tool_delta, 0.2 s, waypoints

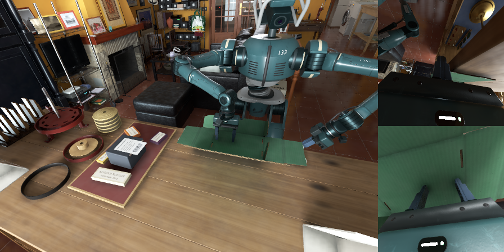R 136 585 685, -2 100 -7, -95 0 31, 66. L 476 610 631, -57 80 20, -33 0 -95, 0. Base. Camera 1450, -4 59 81, 100 6 0

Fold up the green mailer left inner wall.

R497501514501499499500 L482501485500492501500 B500500500
